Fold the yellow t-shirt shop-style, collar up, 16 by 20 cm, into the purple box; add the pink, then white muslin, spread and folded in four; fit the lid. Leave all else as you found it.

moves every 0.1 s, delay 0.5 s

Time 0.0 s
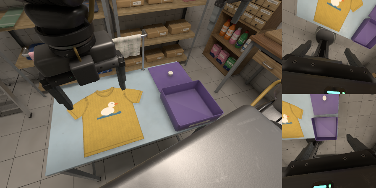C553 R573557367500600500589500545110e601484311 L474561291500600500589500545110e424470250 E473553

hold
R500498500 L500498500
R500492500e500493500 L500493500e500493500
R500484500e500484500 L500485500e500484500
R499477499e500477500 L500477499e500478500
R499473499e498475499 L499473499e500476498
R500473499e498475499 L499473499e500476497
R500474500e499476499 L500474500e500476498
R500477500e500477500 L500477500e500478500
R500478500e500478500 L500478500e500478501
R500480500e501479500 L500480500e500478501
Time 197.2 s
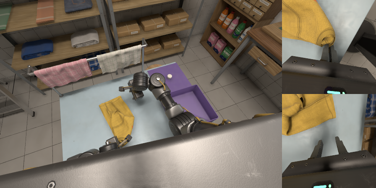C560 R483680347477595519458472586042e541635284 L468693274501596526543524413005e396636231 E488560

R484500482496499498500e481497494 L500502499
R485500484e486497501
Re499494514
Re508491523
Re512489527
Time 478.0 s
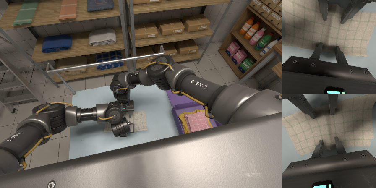C560 R475699320501597476400500495031e520593323 L476699300500598521600501498041e415615289 E488560

hold
R501503500
R501503500500500500495
hold
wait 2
R500502500499500500494
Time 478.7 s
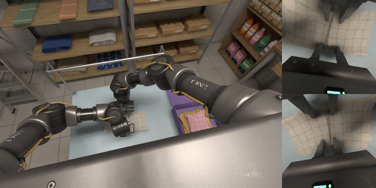C560 R475699320501597476400500495026e520593323 L476699300500598521600501498042e415615289 E488560

hold
R500503500
hold
R501503500500500500494
hold
hold
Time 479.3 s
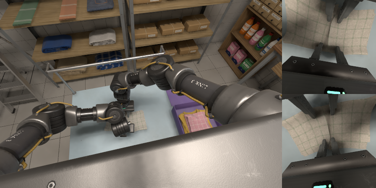C560 R475699320501597475400500495016e520593323 L476699300500598521600501498041e415615289 E488560

R500502501
R500503501500500500497
R500503500500500500497
hold
R501502500
hold
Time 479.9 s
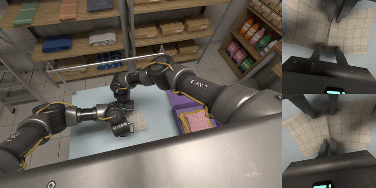C560 R475699320501597475400500495011e520593323 L476699300500598521600501498042e415615289 E488560

R501503501
hold
hold
hold
hold
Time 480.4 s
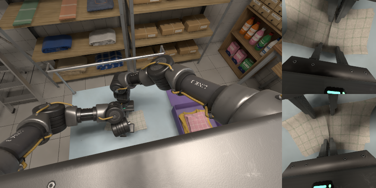C560 R475699320501597475400500495007e520593323 L476699300500598521600501498042e415615288 E488560

hold
hold
hold
hold
hold
R501502501
hold
hold
R501503500
hold
hold
hold
hold
hold
hold
R501502501
hold
R501503501
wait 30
L499502500499500500495
hold
L500503500500500500500
hold
hold
hold
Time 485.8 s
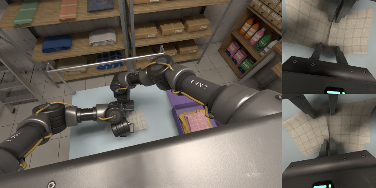C560 R475699320501597475400500495007e520593323 L476699300500598521600501498042e415615289 E488560

L499503500500500500494
hold
hold
hold
L499503500499500501495
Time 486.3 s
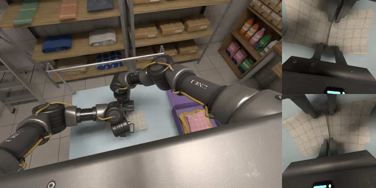C560 R475699320501597475400500495007e520593323 L476699300500598521600500498037e415615289 E488560

hold
hold
L499502500500500500500
L499503500500500500494
hold
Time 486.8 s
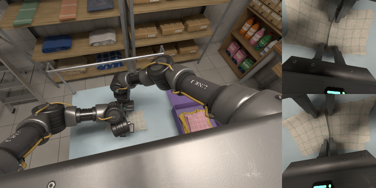C560 R475699320501597475400500495007e520593323 L476699300500598521600500498027e415615289 E488560

hold
hold
L499502500500500500494
L499503500
hold
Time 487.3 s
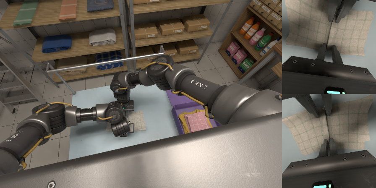C560 R475699320501597475400500495007e520593323 L476699300500598521600500498021e415615289 E488560

hold
L499503500499500501495
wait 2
L499502500500500500500
L499503500500500500496
hold
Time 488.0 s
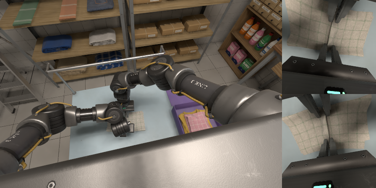C560 R475699320501597475400500495007e520593323 L476699300500598521600500498012e415615289 E488560

hold
hold
hold
hold
hold
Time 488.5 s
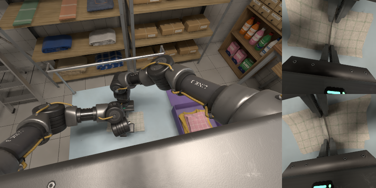C560 R475699320501597475400500495007e520593323 L476699300500598521600500498006e415615289 E488560

hold
L499502500
hold
L499503500
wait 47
L500502499
R500502501
R500502501501501500500 L500501499
L500501498
L500501498500501499495
L500501499
L500501499500500500500
hold
R501501501 L500500500
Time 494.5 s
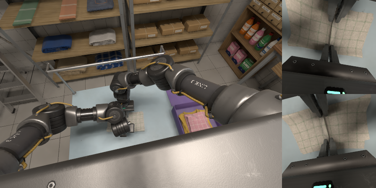C560 R475699320501597476400500496007e520593323 L476699299500598521600501498006e415616288 E488560

L500499500
R500500501
R500499501 L500498500
R500499501500500500495
hold
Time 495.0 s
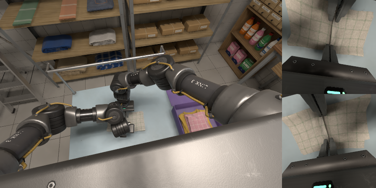C560 R475699320501597476400500496007e520593323 L476699299500598521600500498002e415616288 E488560

R500498500 L500498500
R501495500500501500500 L500495500500501500500
R501492500 L499492500500502500500
R501489500500502500500 L499490500500503500500
R501488500500502500500 L499489500
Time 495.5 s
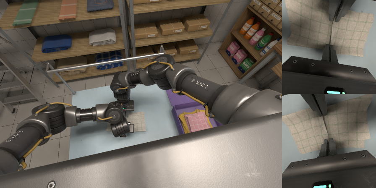C560 R475698320501597476400500496003e521592323 L476698299500598521600500498002e415615288 E488560

R501488500500503500500 L499488500500502500500
R501488499 L499488500500503500500e501491508
R501489499500502500500 L499489500e502488511
R501491500500502500500 L500491500500502500500e503488511
R501494500 L500494500e502491508
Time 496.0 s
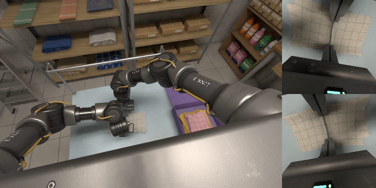C560 R475695320500597476400500498002e523590326 L476695299501598521600500495002e414614289 E488560

R500497500 Le502494505
hold
L500500499
hold
hold
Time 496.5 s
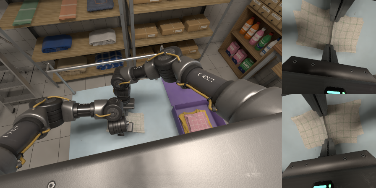C560 R476689320499597476400500502002e526587329 L475689299502598521600500492002e414609294 E488560

L500500500
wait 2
R501497500500501500500 L500497500500501500500
R501494500500502500500 L500494501500502500500e502491507
R502491502500504500500 L500491502500503500500e502486511
R502489502500504500500 L499489502500503501500e502485512
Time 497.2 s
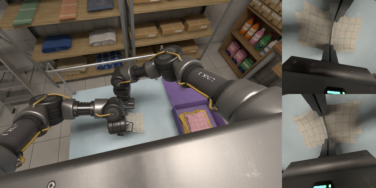C560 R476689320500597476400500502002e526587329 L475689299502598521600500491002e414609294 E488560

R503487502500504500500 L499488502499504500500e501485511
R502487502500504500500 L499487503499504500500e501483512
R502487503500505500500 L499487502500504500500e501483512
R502487503500505500500 L499487503500503500500e502483511
R503487503500504500500 L500487503500503500500e502483510
R503488503500504499500 L500487504500504500500e501483510
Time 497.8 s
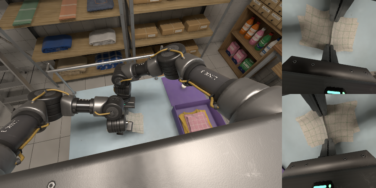C560 R476685321498597476400500507002e529585331 L475685300502598521599500487002e415603299 E488560

R503488503500504499500 L500487504500504500500e501482510
R503488503500504500500 L500487504501504500500e501483509
R503487504500504500500 L500487504501504500500e501482509
R503488504500504500500 L500488505501504500500e501483508
R502488504500504500500 L500488506501503500500e501483508
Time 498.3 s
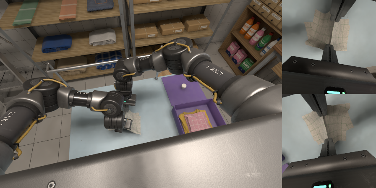C560 R478679322497597477401500514002e533582334 L474679301504598520598500481002e415594304 E488560

R502488505501504500500 L500488505501503500500e500481509
R503488505501504500500 L500488505501504500500e500481508
R503488505501504500500 L500488506501504499500e500481506
R502490504500503500500 L500491505e500482506
R501494503500502500500 L500494503500502500500e502486505
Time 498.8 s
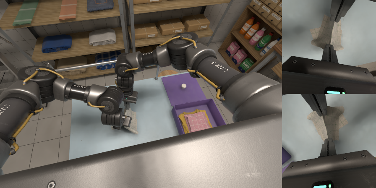C560 R479672324495597477402500521002e537578336 L474672304506597522597500474002e416585309 E488560

hold
hold
hold
R500499500
hold
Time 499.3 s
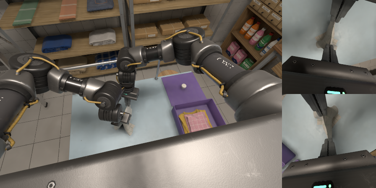C560 R480667326494597479404500527002e540575338 L474667306507597523595500470002e416576312 E488560

hold
L500500499
hold
R500499500
hold
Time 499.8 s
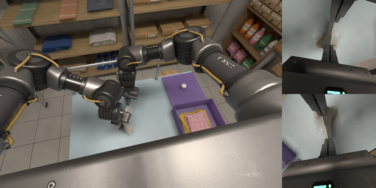C560 R480666327494598479404500528002e540575338 L474667306507597522595500469002e417576312 E488560

hold
hold
hold
hold
hold
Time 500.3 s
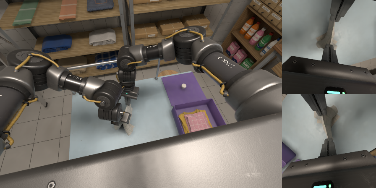C560 R480666327494597479404500528002e540575338 L474667306507597522595500469002e417576312 E488560

R503501502500502500500 L501500502500501500500
R505501504501503500500 L503501504500502500500
R508501507501505500500 L504501507500503500500
R510501508501506500500 L506502509500505500500
R511502509500507499500 L506502511500506500500
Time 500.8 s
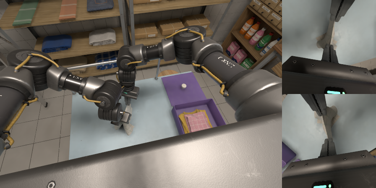C560 R480666327494597479404500528002e540575338 L474667306507597522595500469002e417576312 E488560

R511503509500507499500 L507502510499506500500
R511503509501507500500 L507502510499506500500
R512503507501507500500 L507503509500506500500
R513503506501507500500 L508503508500506500500
R513504504500507500500 L508503508500506500500
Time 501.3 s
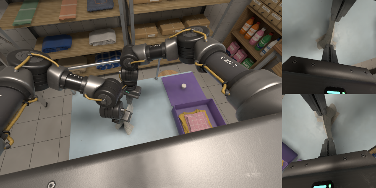C560 R484667329492598480406500535002e545575339 L476667309508597522593500463002e416576312 E488560

R514504504500507500500 L509504508499506500500
R513504503501507500500 L508504507499506500500
R513504503501507500500 L508504507500507500500
R513505503500507500500 L509504506500507500500
R513505503500507499500 L509505506500507501500
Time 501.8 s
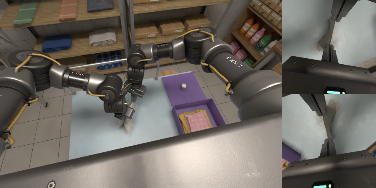C560 R490668333491598482411500546002e552577340 L480669314511597520589500454002e418576312 E488560

R513505502500507499500 L509505506500507500500
R513505502500506500500 L509506506500507500500
R513506503500507500500 L508506505500506500500e509500501
R512506503501507500500 L509506505500506500500
R513506503501506500500 L509505505500507500500
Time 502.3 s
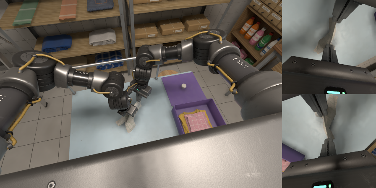C560 R497671335489598484418500557002e560579339 L484671318512598518583500444002e421577312 E488560

R513506502500506500500 L509506504500507500500
R512506502500506500500 L509506504500507500500
R509505501500505500500 L507505502500505500500
R507503501500504500500 L505503502500504500500
hold
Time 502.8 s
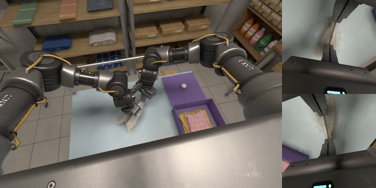C560 R503674336487598486425500566002e567581338 L489674321514598516576500435002e425578313 E488560

L501501500
R500500500
hold
hold
hold
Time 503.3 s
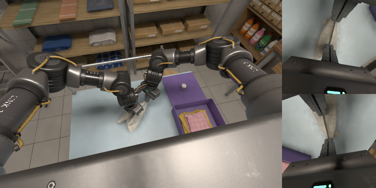C560 R508676337486598487431500572002e572583337 L492676322515598515569500428002e427579313 E488560

hold
R500501500 L499499500
hold
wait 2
L500500500499500501528
hold
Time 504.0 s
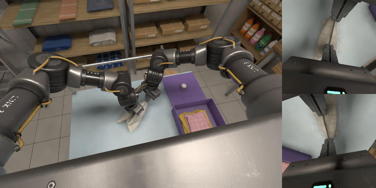C560 R508676337486598487431500572002e572583337 L493677322515598515569500428002e428579313 E488560

L500500500500500500500
hold
L500500499
hold
L500500500500500500504
L500499500
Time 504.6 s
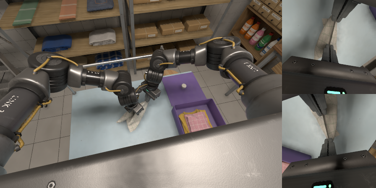C560 R508676337486598487431500572002e572583337 L492677322514598514569500428013e428579313 E488560

L500499500500500500503
L500498500
L500499500500500500503
L500498500
L500496499
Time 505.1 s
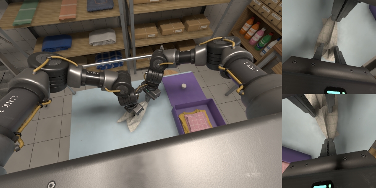C560 R508676337486598487431500572002e572583337 L492677322515598514569500428034e428579313 E488560

R501500500 L499492499
R502500500 L497487499
R503500500 L495482499
R504500500 L491482498
R505501501 L485488496500501500500e485487502
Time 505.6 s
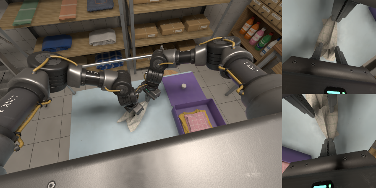C560 R508676337486598487431500572002e572583337 L492676322515598514569500428040e428578313 E488560

R506502501500501500500 L480495495501503500500
R506503501500502500500 L477498495501504499500
R506505501500503500500 L477499494502506498500
R505506501500503500500 L477500494502507498500
R505506501500503500500 L477500493502507499500
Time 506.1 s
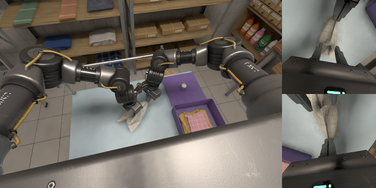C560 R509676337486598487431500572002e573583337 L490669322515598514569500428040e423573314 E488560

R505506501501503500500 L477500493502507499500
R505507501501504500500 L478500494503507498500
R505507501500504500500 L478500494503508498500e470499489
R504507501500504500500 L478500493503508498500e470497489
R503507501500503500500e501501499 L477500493503508498500
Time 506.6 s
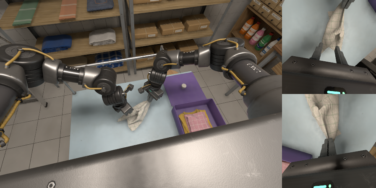C560 R512679338486598487434500575002e576584336 L479668319519597516562501422040e409572311 E488560

R504508500500503500500 L477500494503508498500
R504507501500504500500 L477500494503509498500
R504508500500504500500 L478500493503509498500
R504507501500504500500 L478500493503509498500
R504507501500504500500 L478500493503508498500
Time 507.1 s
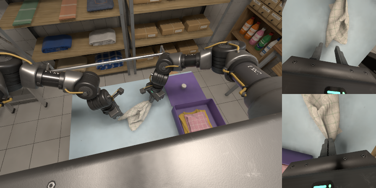C560 R515682339485598489439500579002e578586335 L467668316523596518551503414040e394571306 E488560

R504508501500504500500 L477500493502508498500
R503507500500503500500 L480500494502507498500
R502505500500502500500 L485500496502506499500
L492500497
R501501500500501500500 L497500499
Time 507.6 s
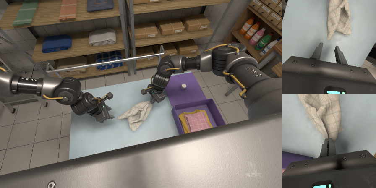C560 R516686339484598490444500583002e579588334 L456668312529594519538507408040e378572296 E488560

hold
L500500500500500500500
hold
hold
R499500500500500500510
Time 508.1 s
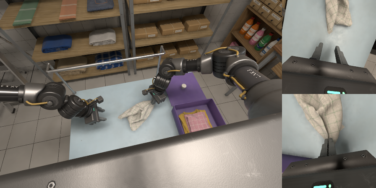C560 R518689339484598490447500585002e580590333 L448668310533593519529509405040e371571290 E488560

R500501500500500500516
R500502500
R500502500500500500508
hold
R500501500500500500509
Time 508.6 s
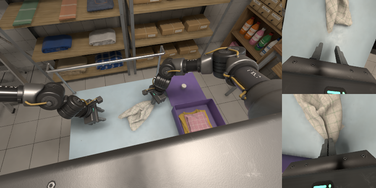C560 R518689339484598490447500585002e580590333 L448668310533593518529509405040e371571290 E488560

R500502499
R500501499
R500495500
R501489500500500500503
R501486500
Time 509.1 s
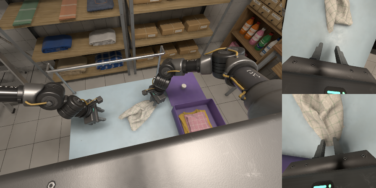C560 R517690339484598490447500585032e580590333 L448668310533593518529509405040e371571290 E488560

R500486500
R499486500
R500486500
R500486500
R500487500500501500503 L500500500500501500500
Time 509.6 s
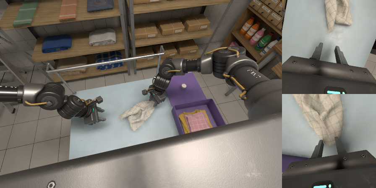C560 R518688339484598490447500585038e581589333 L448668310533593518529509405040e371571290 E488560

R499491497500503500500 L501501500500504500500e504497504
R498495495500506500500 L502501500500507501500
R497496491500510500500 L504502501500511502500
R496496489500513500500 L504503501500514503500
R495497486500514500500 L505504502500517504500
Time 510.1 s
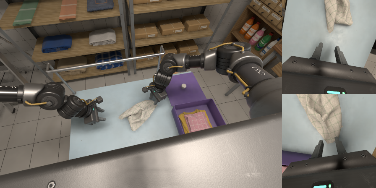C560 R518680339484598490447500585038e583585334 L448668310533593518529509405040e371571290 E488560

R494497486500515500500 L506505502500517504500
R492498485500515500500 L506506503500517503500
R491498485500515500500e494504500 L506506502499517503500
R490499484500515499500 L507506503499517503500
R489499484500515499500 L508507504500517504500
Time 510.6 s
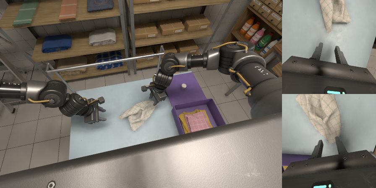C560 R516677335483598493461500592041e584586334 L449669310533594513512509401040e375569294 E488560

R488499482500514500500 L508507505500517504500
R488499482500514500500 L508507505500516503503
R487500481500515500500 L508508505500516503500
R486501481500515500500 L508509504500517503500
R485503481500515500500 L509510506500517504500
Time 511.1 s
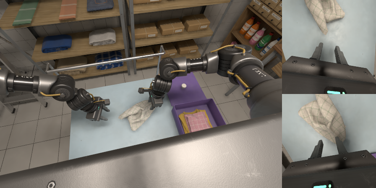C560 R512676328482598498487500599041e581589333 L453672312530595502481508402040e384568301 E488560

R484505480500515500500 L510510507500516504500e525508509
R482508480500514500500 L511511507499516503500e524512507
R481510480500514500500 L511511507499516503500e524512506
R480512480500513499500e469510496 L510512507500515503500e528507508
R480512481500513499500e467505497 L511511508500514503500
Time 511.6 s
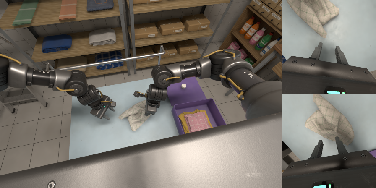C560 R505676319482598503512499599041e574594332 L457676314524597494453506412043e395569307 E488560

R481513482500512500500e469507495 L511512508500513503500
R482513482500511500500e474512491 L511511508500512503500
R485510485500508500500e479511491 L508509506500510502500
R490506490500506500500 L505505504501507501500
R495504495 L502503502
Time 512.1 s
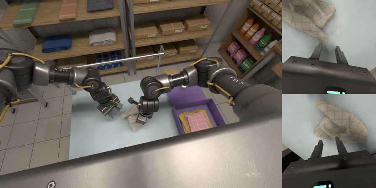C560 R496681309484598507536499593041e560600329 L462682318516598488431502428043e409573311 E488560

hold
hold
R500499500
hold
hold
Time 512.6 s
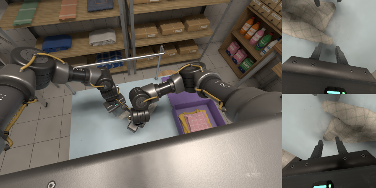C560 R489686302485599509550500586041e550604326 L466686321510598486419500441043e418575313 E488560

R500502501 L501502500500501500500
R499506501500499499500 L502505499501503500497
R500509501501498498500 L503509499501504500500
R500511502501497498497 L503512500502505500500e502512496
R499512502501497498500 L504513500502506499500e503514496
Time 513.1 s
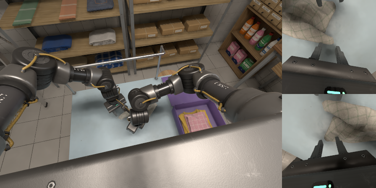C560 R488686302485598509550500586041e550604326 L466687321510599486419500441043e418575313 E488560

R499512502500498498500 L504512499503506499500e502514496
R499510501500498498500 L503509499502505500500e502511496
R500507501 L502507499501503500500e500510496
L501503500501501500497
L500501500501500500497
